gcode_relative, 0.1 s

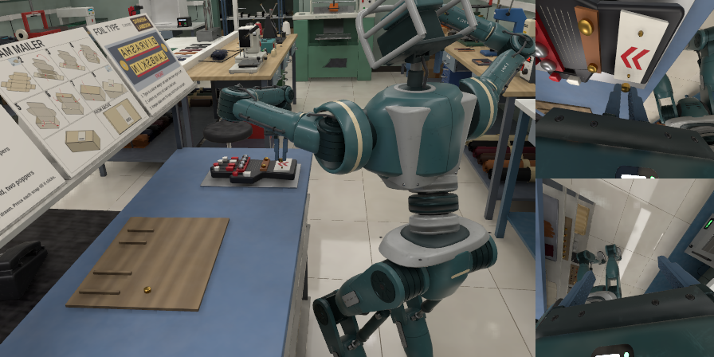R 312 -310 321, 0 0 -100, 0 -100 0, 110. L 420 186 83, -34 25 -91, -60 -80 0, 14. Base. Camera -787 800 646, 82 -38 -43, -44 -90 -5

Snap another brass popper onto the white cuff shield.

T2 G91 G1 X0.0 Y-0.1 Z-1.0 A0.0 B0.1 C0.8 S6.9
